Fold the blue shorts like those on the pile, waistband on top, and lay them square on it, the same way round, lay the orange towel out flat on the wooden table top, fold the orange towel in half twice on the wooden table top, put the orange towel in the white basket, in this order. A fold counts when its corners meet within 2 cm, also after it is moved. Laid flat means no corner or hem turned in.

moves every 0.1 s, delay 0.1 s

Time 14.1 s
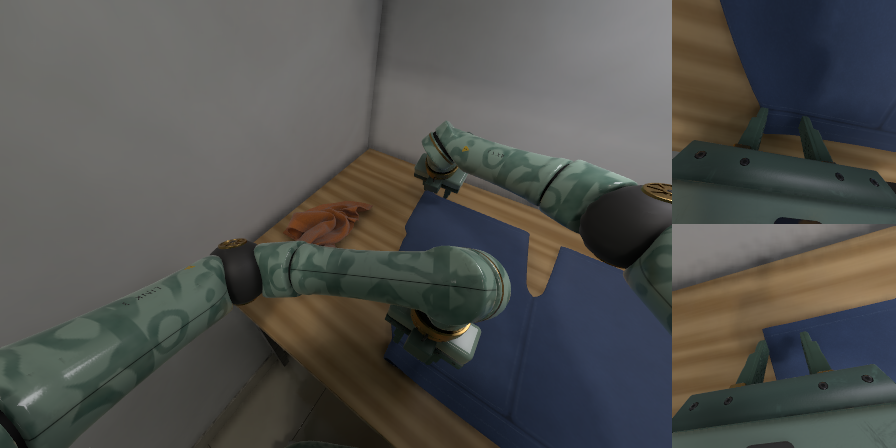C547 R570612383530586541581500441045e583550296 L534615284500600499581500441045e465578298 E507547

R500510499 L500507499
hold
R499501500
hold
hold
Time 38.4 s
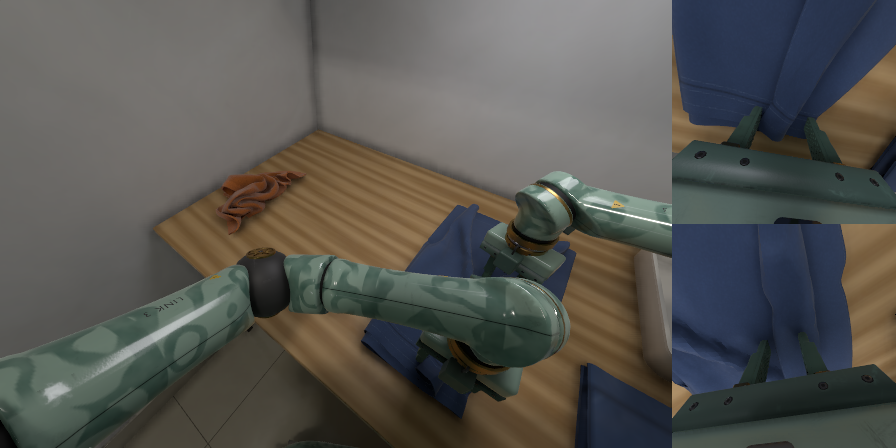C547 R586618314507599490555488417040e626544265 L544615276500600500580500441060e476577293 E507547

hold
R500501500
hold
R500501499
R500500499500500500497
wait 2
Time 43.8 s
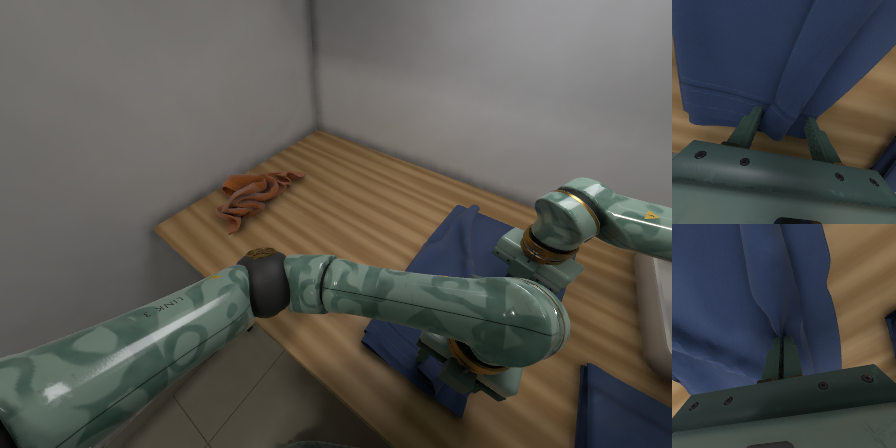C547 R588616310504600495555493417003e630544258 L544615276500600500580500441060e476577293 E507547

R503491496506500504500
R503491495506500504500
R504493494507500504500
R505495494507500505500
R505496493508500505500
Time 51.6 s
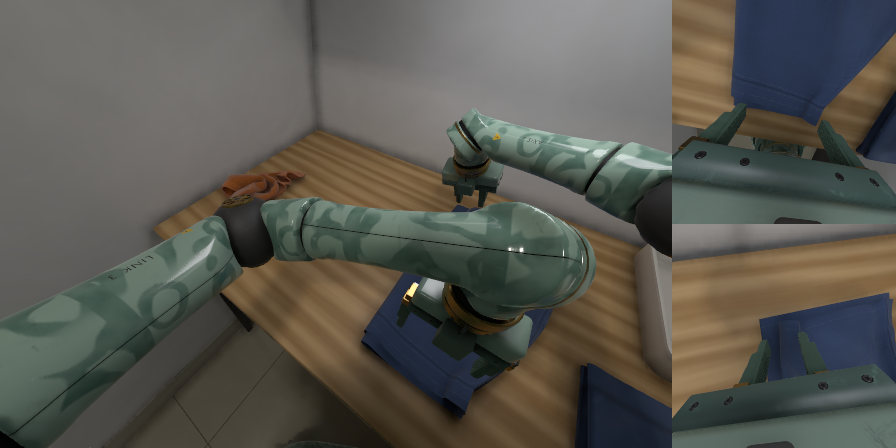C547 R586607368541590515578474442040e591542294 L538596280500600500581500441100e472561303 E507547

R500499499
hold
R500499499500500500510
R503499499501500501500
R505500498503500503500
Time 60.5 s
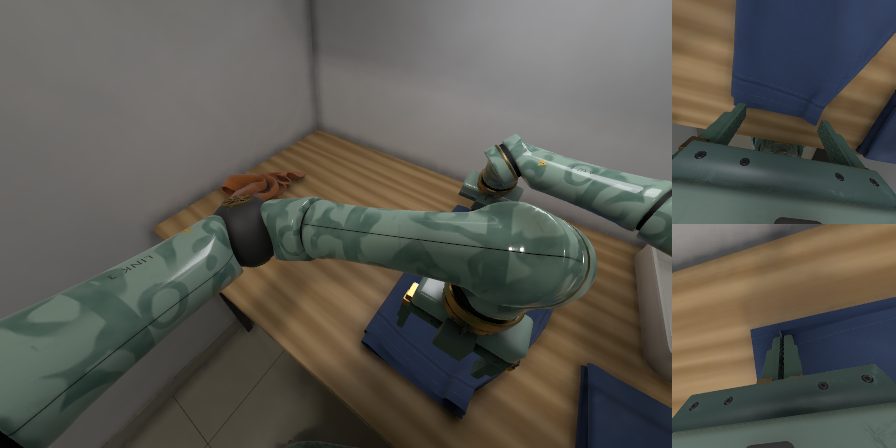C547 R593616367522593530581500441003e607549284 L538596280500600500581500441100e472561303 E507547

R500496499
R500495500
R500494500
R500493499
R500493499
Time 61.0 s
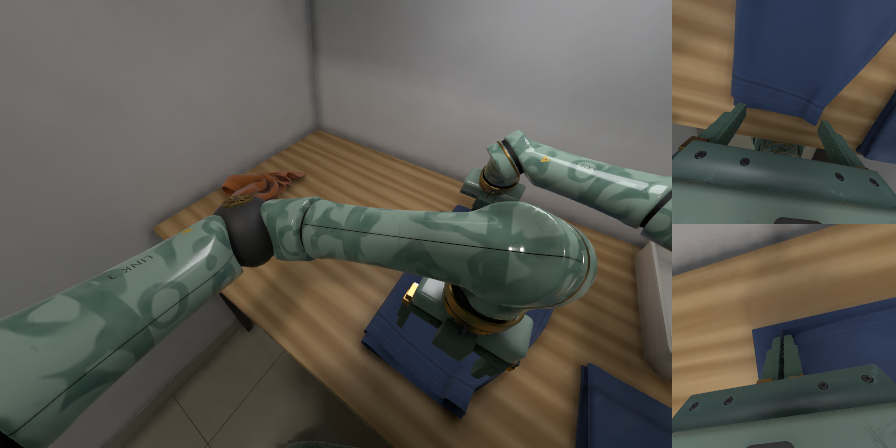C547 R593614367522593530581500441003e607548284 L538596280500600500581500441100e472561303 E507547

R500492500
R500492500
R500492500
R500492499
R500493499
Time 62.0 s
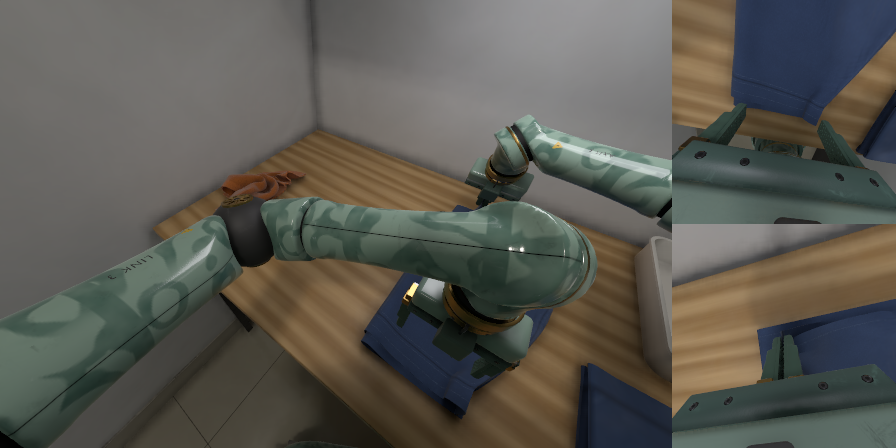C547 R593607367522593530581500441003e609544284 L538596280500600500581500441100e472561303 E507547

hold
R500497498500500499500
R501496497499500498500
R502495496498500497500
R502494496498500497500
R502493495497500497500
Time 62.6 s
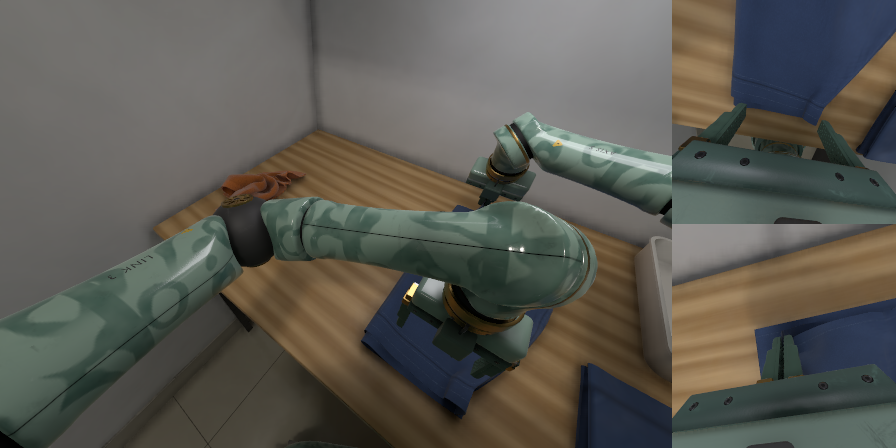C547 R594606366524593529580497441003e608543284 L538596280500600500581500441100e472561303 E507547

R503493494497500496500
R503494494497500496500
R504494494497500496500
R505495493496500495500
R505496492496500495500
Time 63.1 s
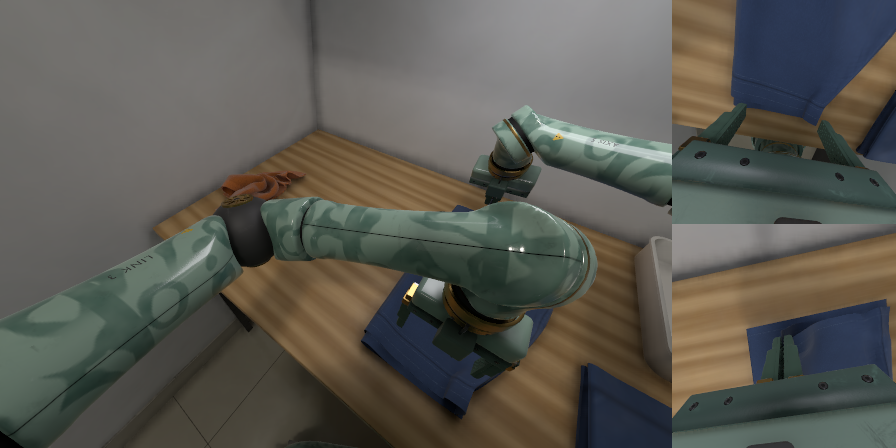C547 R596603363532592523580487441003e608540284 L538596280500600500581500441100e472561303 E507547

R506496492497500496500
R506498492497501496500
R506498492497500496500
R505498493497500496500
R504499495498500497500
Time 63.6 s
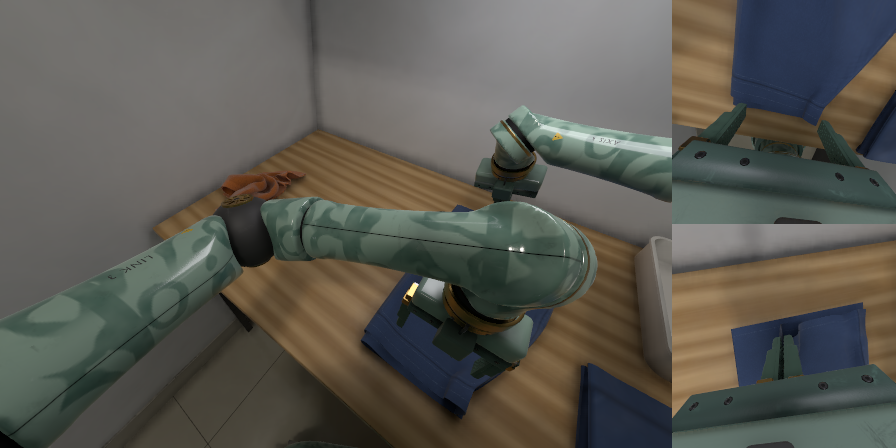C547 R599601359539590518579478442003e608537284 L538596280500600500581500441100e472561303 E507547

R503500496498500498500
R502499497
hold
hold
hold
L498500502501503500500
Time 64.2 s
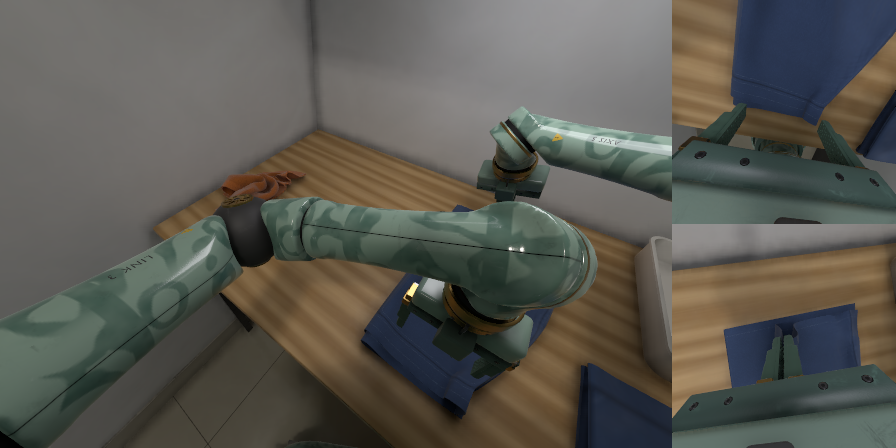C547 R600601357541590516578474443003e608536284 L538596280500600500581500441100e472561303 E507547

L495500504501506500500e494498503
L494499506500508499500e491496505
L493499508500510499500
L492500509500511499500
L491500509500512499500
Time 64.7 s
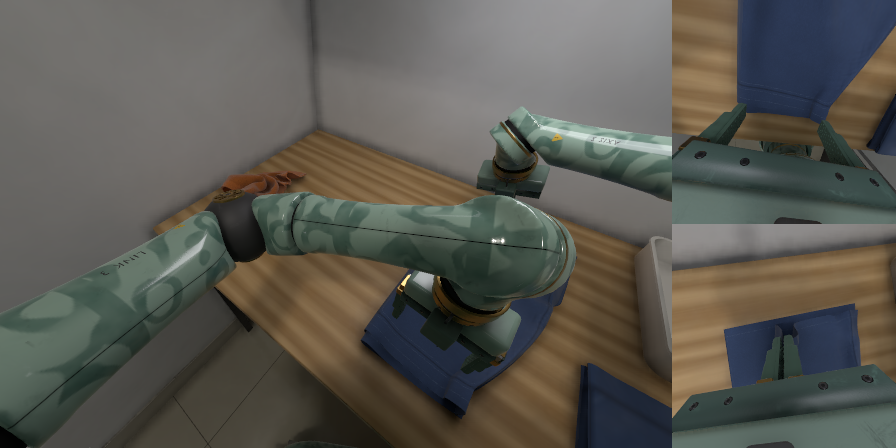C547 R600601357541590516578474443003e608537284 L535596283501600500573499432100e469560305 E507547

L491499510501513499500
L490499511501514499460
L490500511500515498500
L489500512500515498500e485504503
L488500513501516499500e484499505
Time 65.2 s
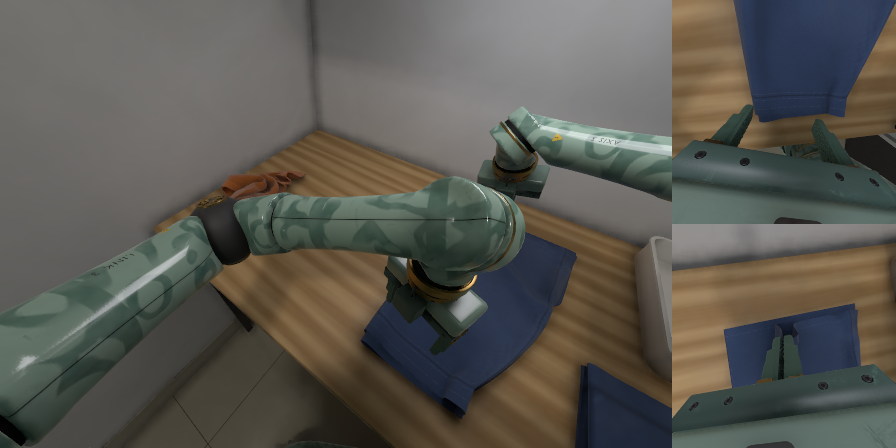C547 R600601357541590516578474443003e608536284 L531595288503600500555498417083e462564305 E507547

L488499513501517499500
L488499513500517498500
L488499513500517498500
L488500513501517499500e484502502
L488500514501517499500e484501502
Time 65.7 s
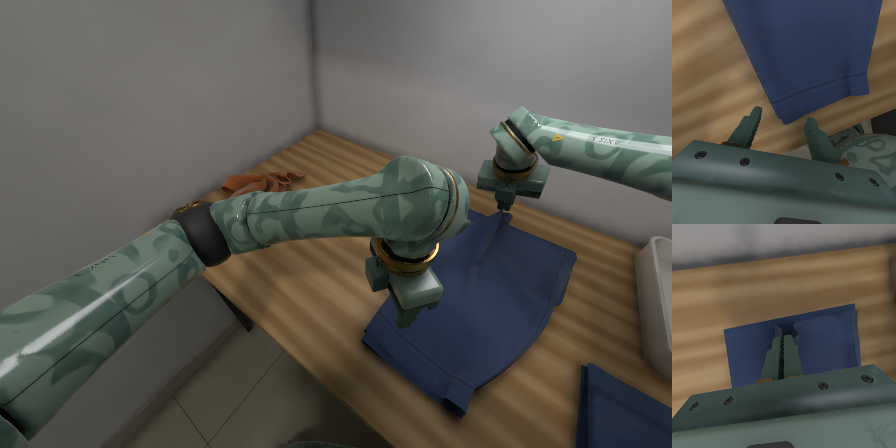C547 R600601357541590516578474443003e608536284 L524595296507600498524497403060e453567306 E507547

L487500514501517498500e484503501
L487499513500517498500e484502501
L488499513500517499500e486502500
L488500513501517499500e487502499
L488500512501517498500e486501500
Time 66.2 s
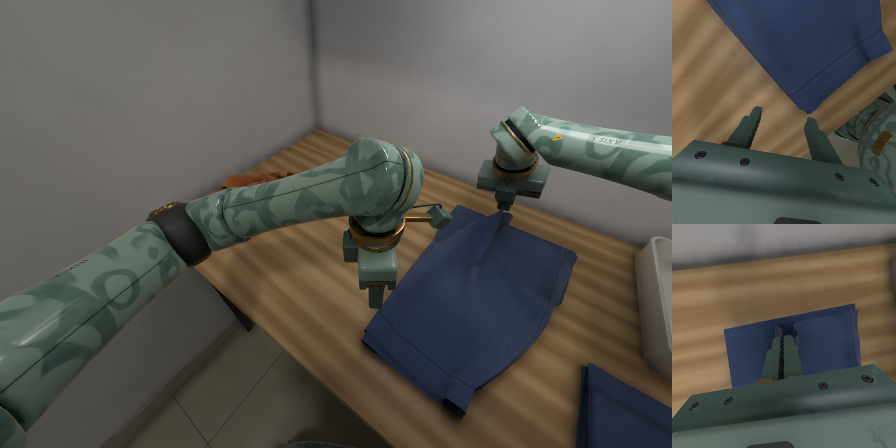C547 R600601357541590516578474443003e608536284 L517595304509600496491497400060e445568307 E507547

L489499512501516498500
L489499512500515499500
L490499511500514499500
L490500510501513499500e490499500
L491500509501512499500e490498500
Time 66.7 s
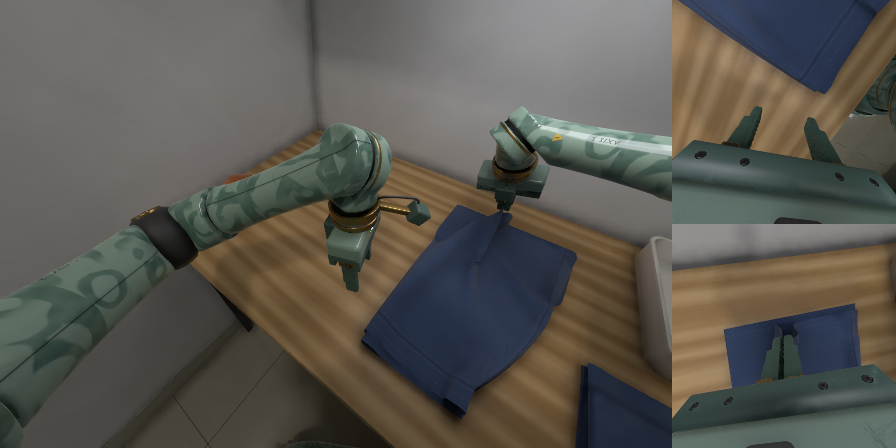C547 R600601357541590516578474443003e608536284 L511595310510599494464498407060e439569306 E507547

L492499508500511499500e493500499
L493500507500510499500e493500500
L494500507501509499500e493498501
L495499506501507499500e494497501
L497499502
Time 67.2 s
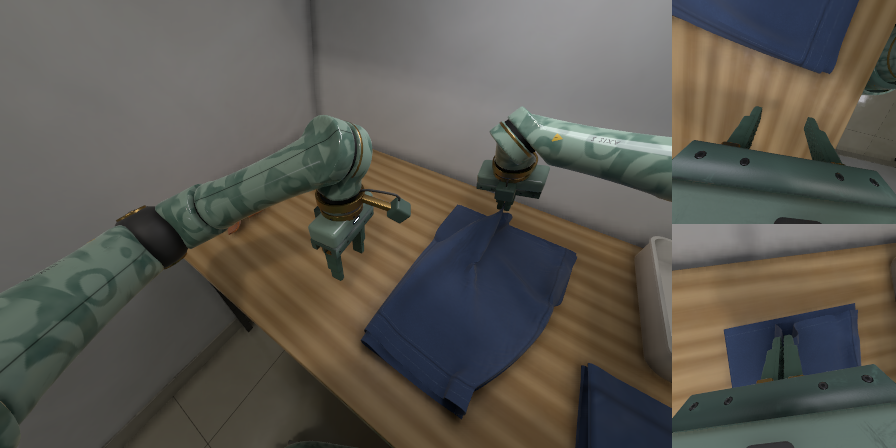C547 R600601357541590516578474443003e608536284 L506596315511599492443500418060e434569306 E507547

L499499500500501500500
hold
hold
R502500498501500501500
R505501496502500502500
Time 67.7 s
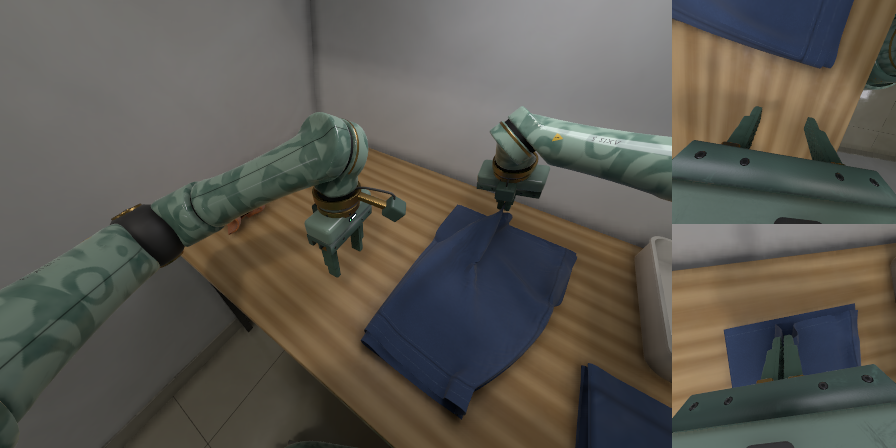C547 R600601357541590516578474443003e608536284 L505595316511599492441500420060e433568306 E507547

R507502494502500502500
R508502493502500503500
R508503493503500504500
R510504493503500504500
R510505492503500504500
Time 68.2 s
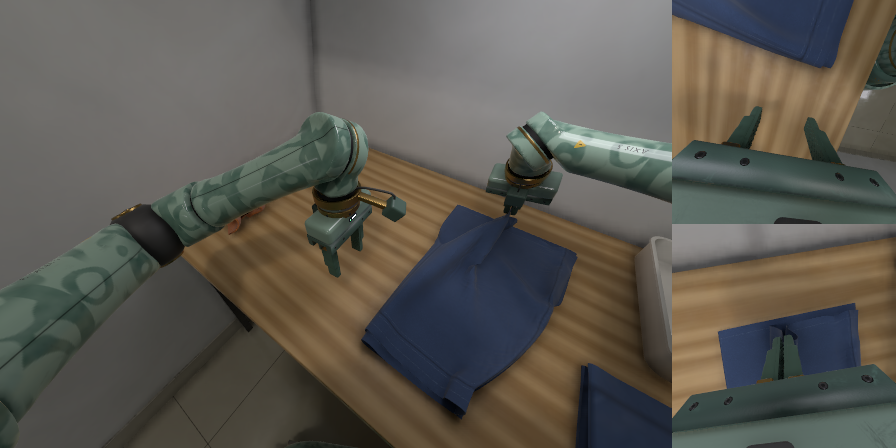C547 R604603355536591519579481442003e614538279 L505595316511599492441500419060e434568306 E507547

R509506492504500504500
R509508493504500504500
R508509494503500504500
R507509494503500504500
R507509494503500504500
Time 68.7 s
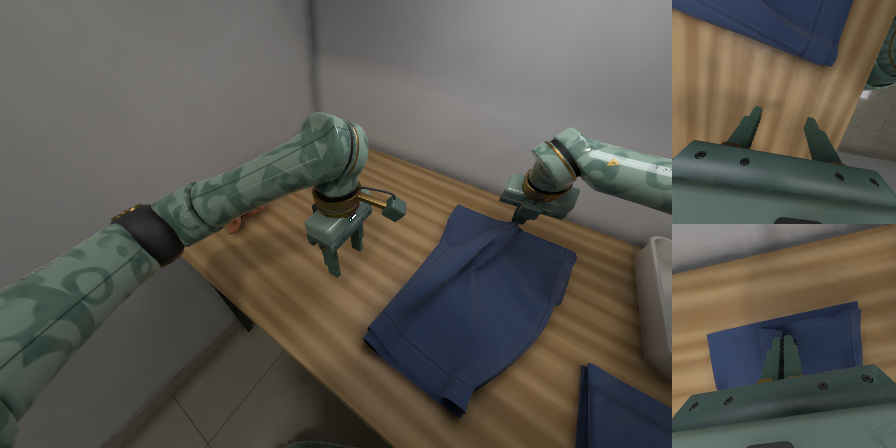C547 R609607351529592525580491441003e621541272 L505595316511599492441500419060e434568306 E507547

R506509495503500504500
R505509496502500503500
R504507497502500503500
R503505497502500502513
R502502498
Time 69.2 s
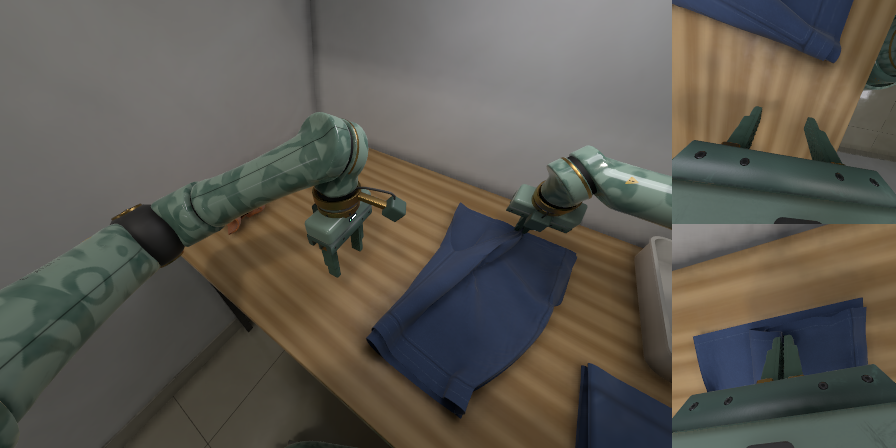C547 R612612349523593529581498441003e625544267 L505595316511599492441500419060e434568306 E507547

R500500499500500500516
R500497500
R500495500
R499492500
R498489500
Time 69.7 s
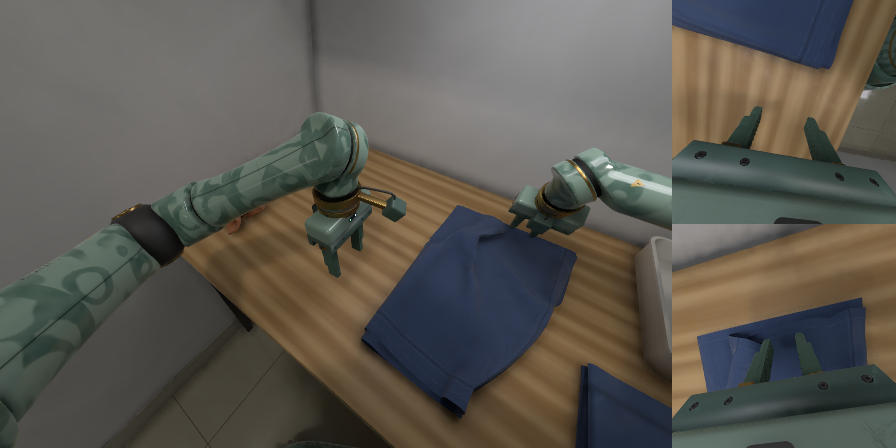C547 R613612349522593530581500441032e626544266 L505595316511599492441500419060e434568306 E507547

R497486501
R497486501
R495487504499500499500
R492490506498500498500
R489494508497500498500
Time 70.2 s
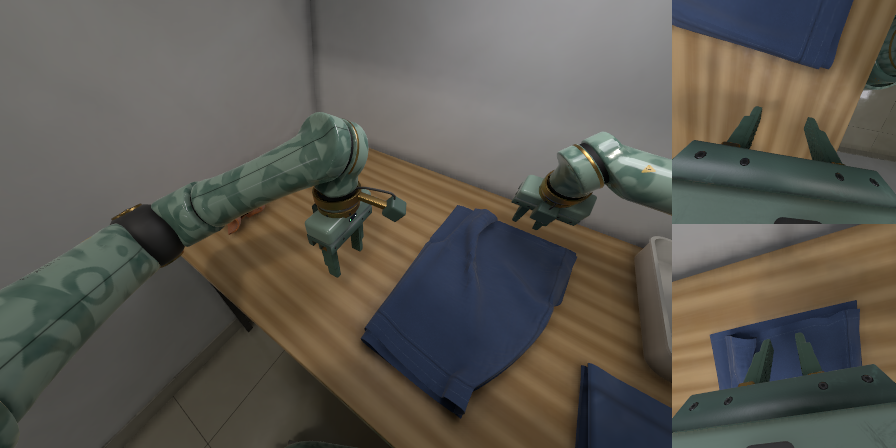C547 R611605350523593529580499441032e625541267 L505595316511599492441500419060e433568307 E507547

R488497509496500497500
R488500510496500497500
R488502510496500497500
R489503509497500497500
R491502507498500498500
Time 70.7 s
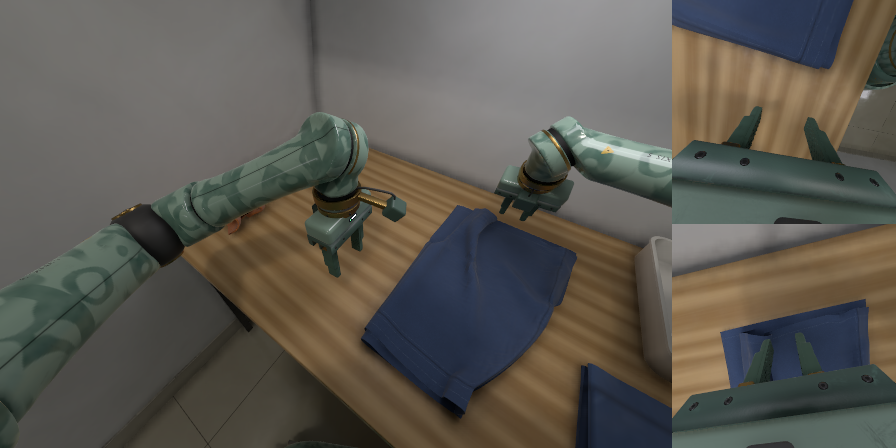C547 R605605355528593523580491441032e617540276 L505595316511599492441500419060e434568306 E507547

R495501503
R498500501
R500500500500500500500
hold
R499499500500500500506
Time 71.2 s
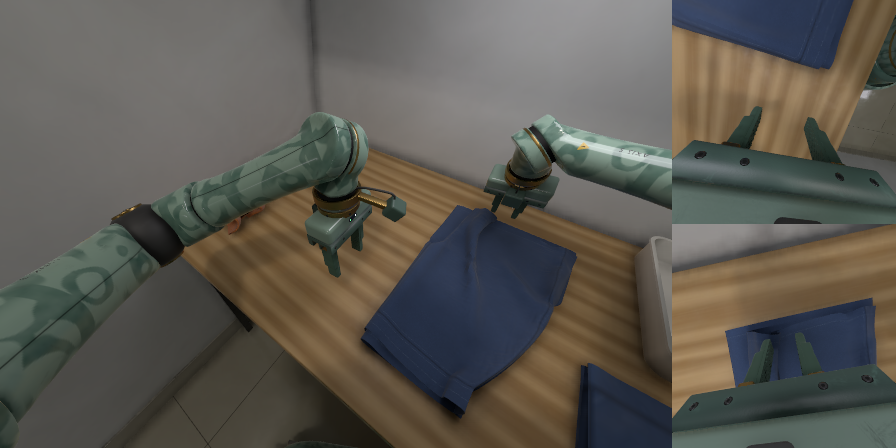C547 R602605357529593521580488441032e614540280 L505595316511599492441500419060e434568306 E507547

R496499502500500499500
R494499505499500497500
R492499507499500496500
R490499508499500496500
R490500509499500496500
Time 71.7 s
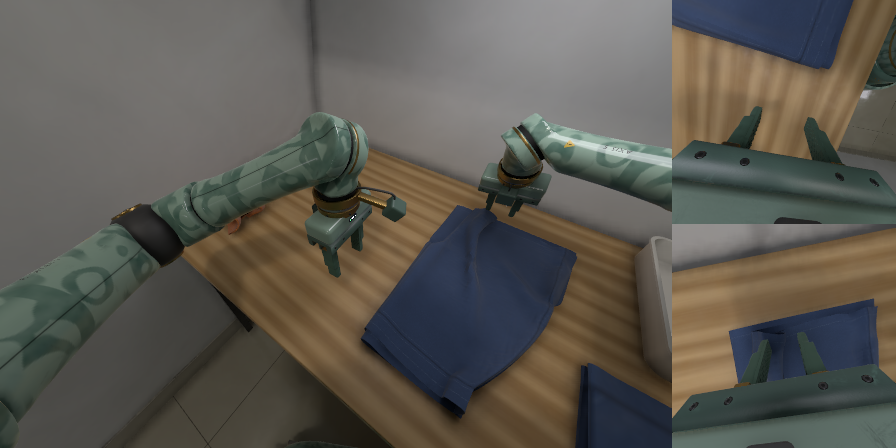C547 R600605359533592520580485441038e610540283 L505595316511599492441500419060e434568306 E507547

R490500510498499495500
R491501510498499494500
R491501509498500494500
R492502508498500494500
R493503508499499494500
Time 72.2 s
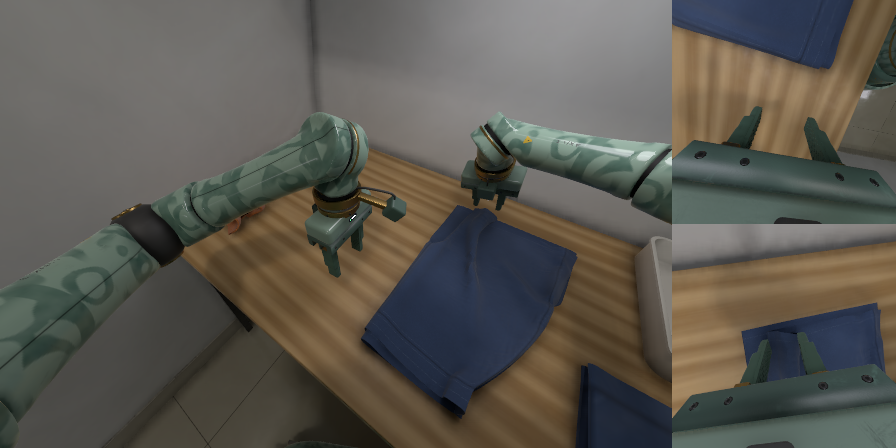C547 R595606364541589517578475443038e600540290 L505595316511599492441500419060e434568306 E507547

R495506507498499494500
R496509506498500494500
R498512504498500495500
R500513503499499496500
R500512501
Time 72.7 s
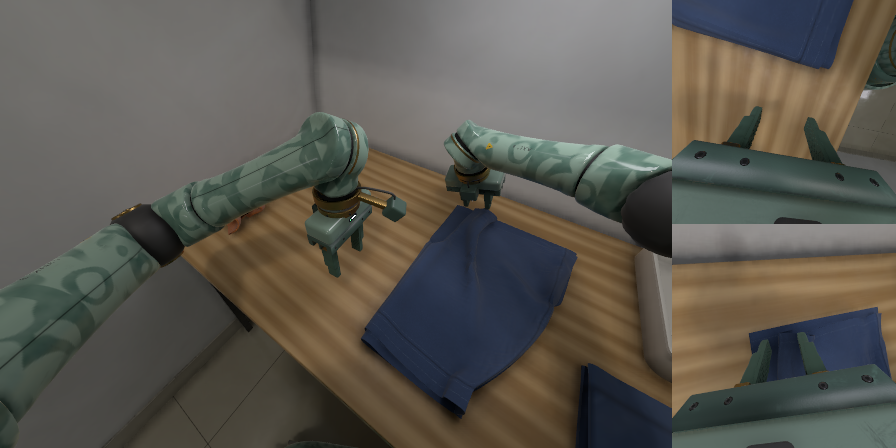C547 R592610368551585514575464444038e589543295 L505595316511599492441500419060e434568306 E507547

R500511500500500499500
R501508499
R501507498500500500495
R501504498
R501501499500500500494
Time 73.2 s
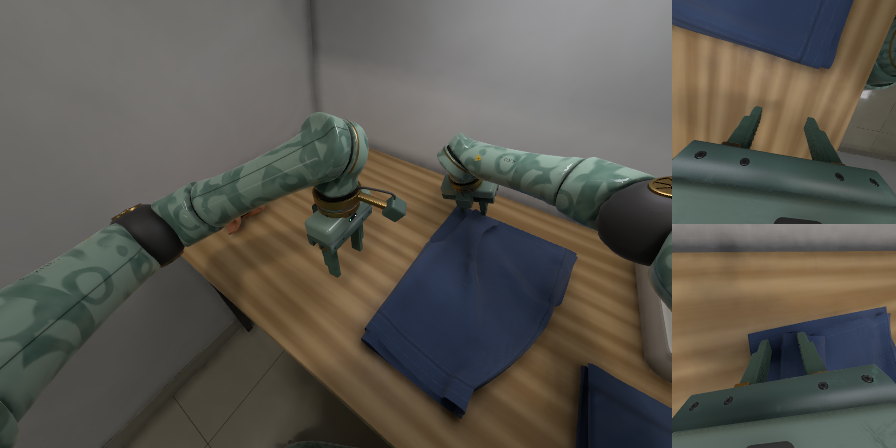C547 R593616368553584514574463445038e586547295 L505595316511599492441500419060e434568306 E507547

R501500499
R501500498500500500494
R501500498
R501500499500500500492
R501500499
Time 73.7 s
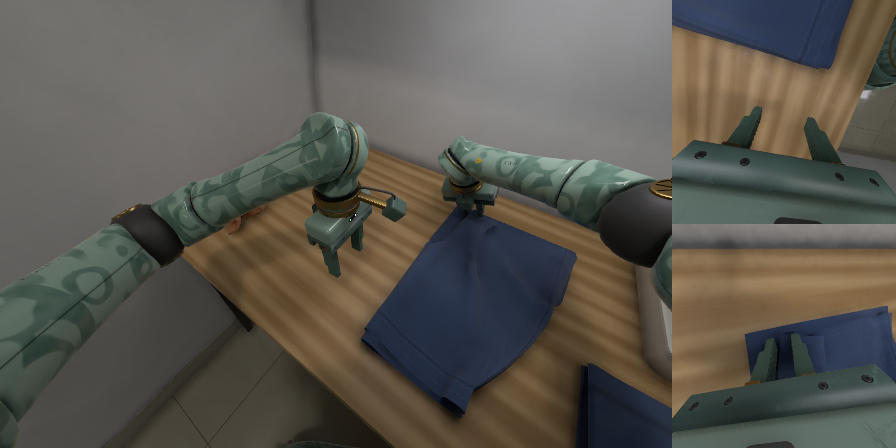C547 R593617368552584514575463445021e587547295 L505595316511599492441500419060e434568306 E507547

R501500499500500500497
R501500498
R501500498500500500496
R501500499
R501500499500500500495
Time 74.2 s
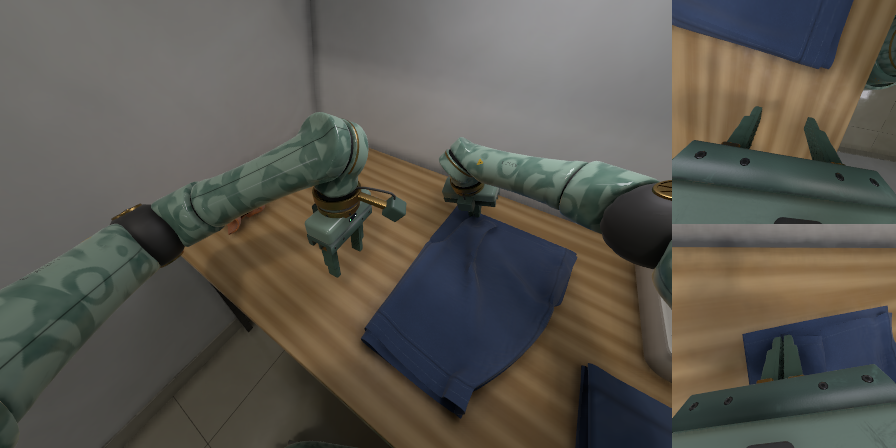C547 R594617367552584514575462445003e587548295 L505595316511599492441500419060e434568306 E507547

R501500498
R501500498
hold
hold
hold
R499498501501500501500
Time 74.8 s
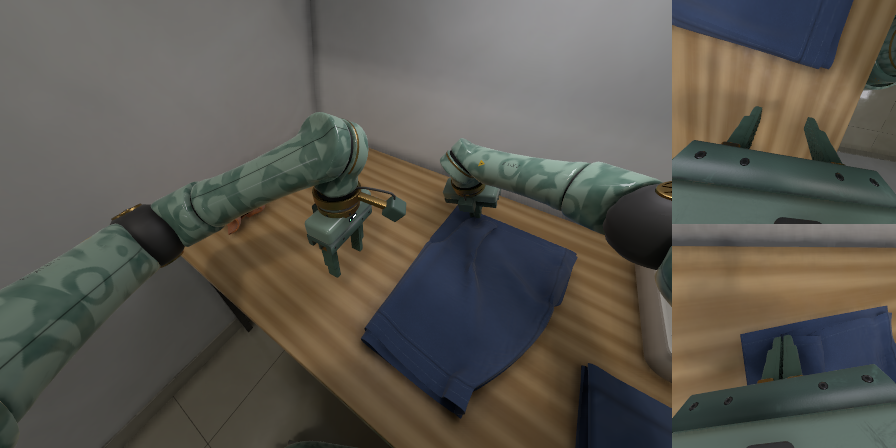C547 R594618367553584514575462445002e588548294 L505595316511599492441500419060e434568306 E507547

hold
R498497502501500502500
R496497503502500502500
R496497503502500502500
R495497503502500502500
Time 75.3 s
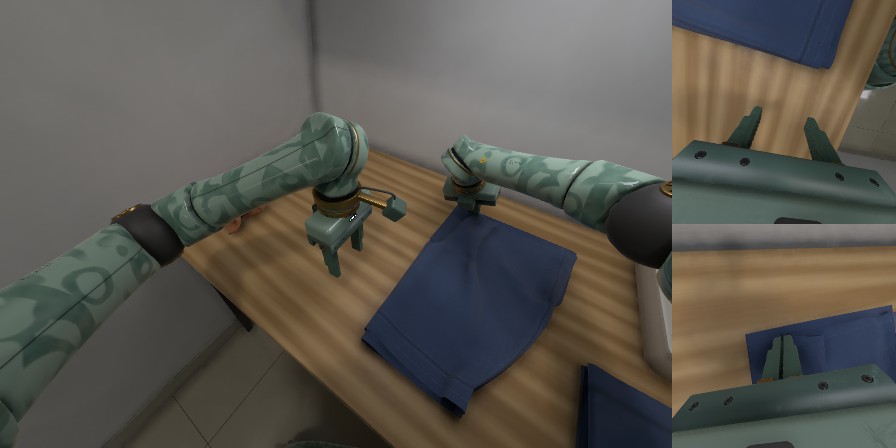C547 R593617368550585515575465444002e588547294 L505595316511599492441500419060e434568306 E507547

R495497504502500503500
R495497504502500503500
R495497504502500503500
R494498505503500503500
R494499505503500503500
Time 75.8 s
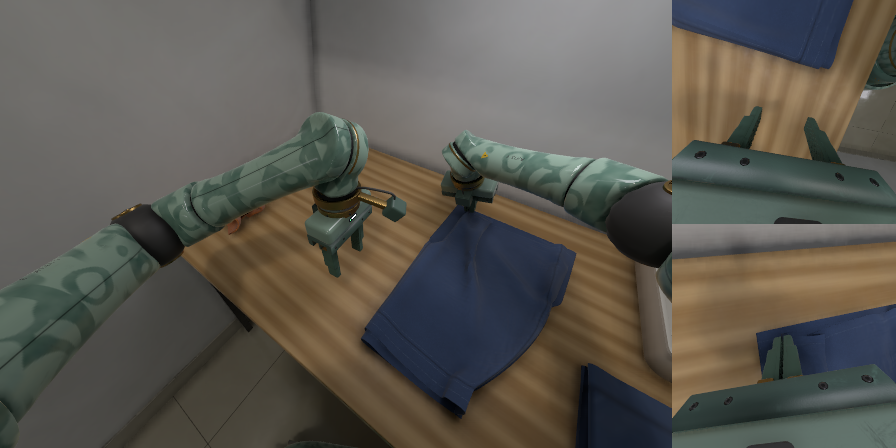C547 R590616371546587518577472443002e588547295 L505595316511599492441500419060e434568306 E507547

R494500504502500503500
R494500504502499503500
R494500505502499502500
R495500504502500502500
R495501504502500502500
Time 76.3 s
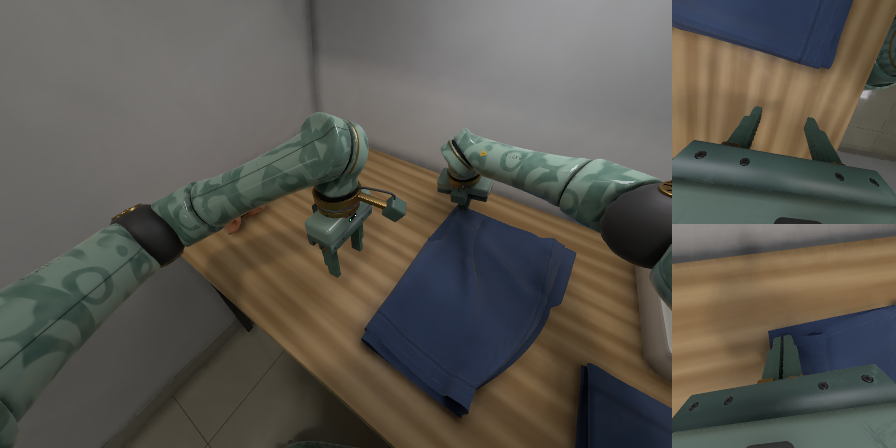C547 R587616373541588522579478442002e587548295 L505595316511599492441500419060e434568307 E507547

R495501503502500502500
R495501503502500502500
R496501503502500502500
R497500502
R499500501501500501500
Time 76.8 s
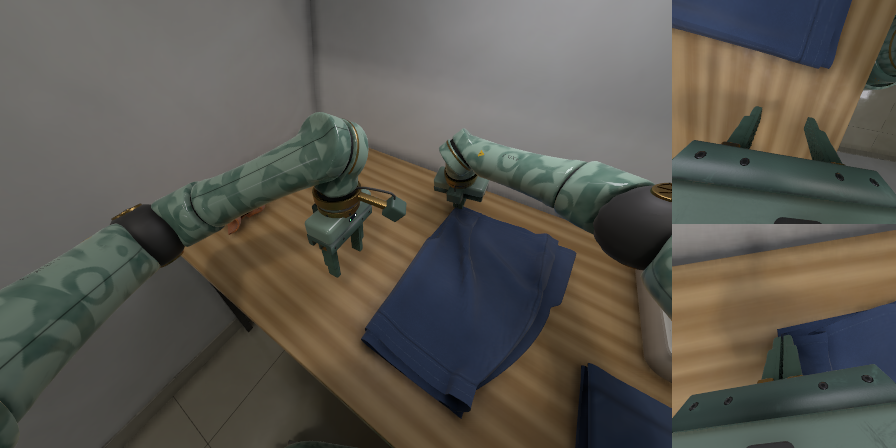C547 R585617375538589524579482442002e586549295 L505595316511599492441500419060e434568306 E507547

R500499500
hold
hold
R499500500500500500511
R499499500500500500524
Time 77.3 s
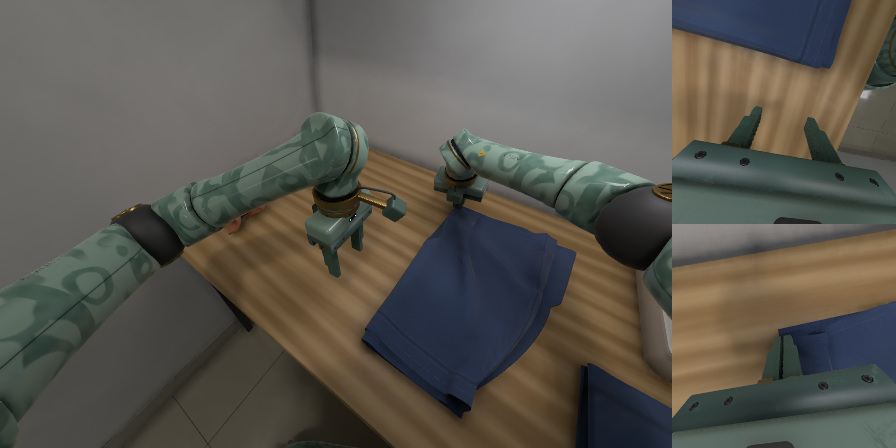C547 R585617375538589525579483441002e587549295 L505595316511599492441500419060e434568306 E507547

R499497500
R499495500
R499490499
R499486497
R501482496
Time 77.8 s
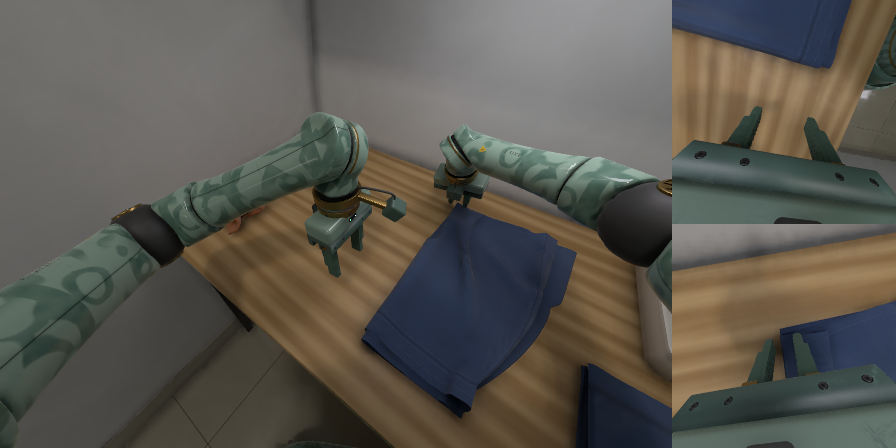C547 R584614375538589525579483441026e587548295 L505595316511599492441500419060e434568306 E507547

R503480495
R506480492500500501500
R509482489500500502514
R515486486501500503500
R520490484501500504500
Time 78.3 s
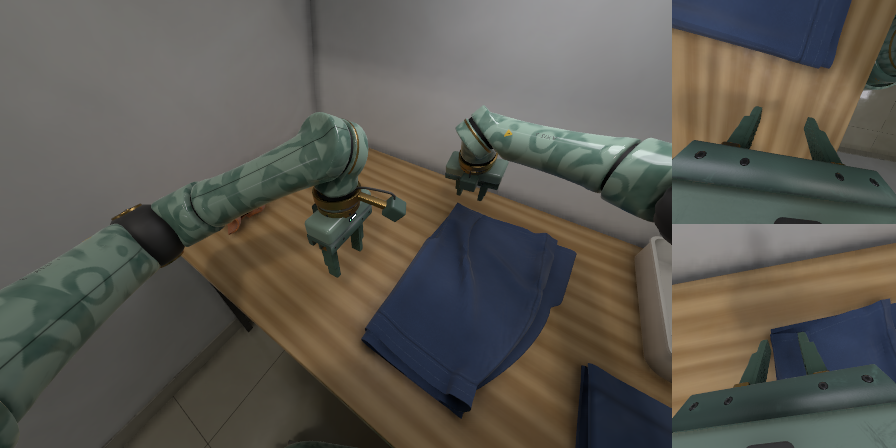C547 R588604371536590526580485442040e595541292 L505595316511599492441500419060e434568306 E507547

R525493481501500504500
R528497478501500503500
R531500476501501503500
R533502476501501503500
R532503477501500503500
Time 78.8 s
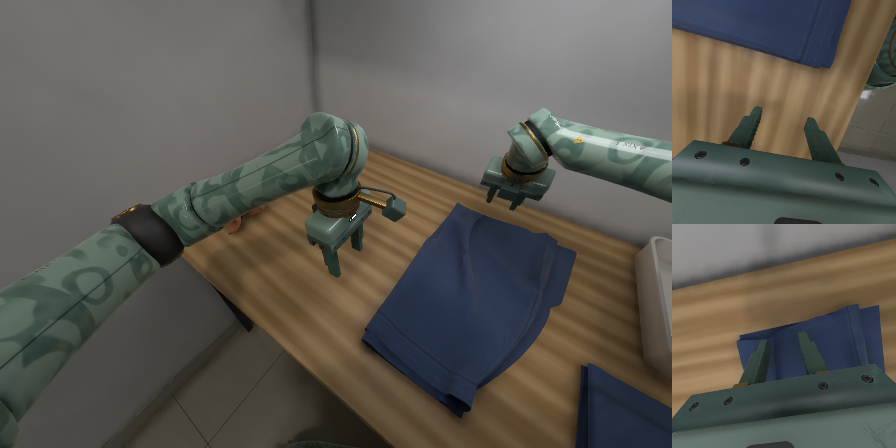C547 R603602360530591527580491441040e612538281 L505595316511599492441500419060e434568306 E507547

R530503477501500503500
R527503479501500503500
R525503480
R523502482500500502500
R521502484501500502500
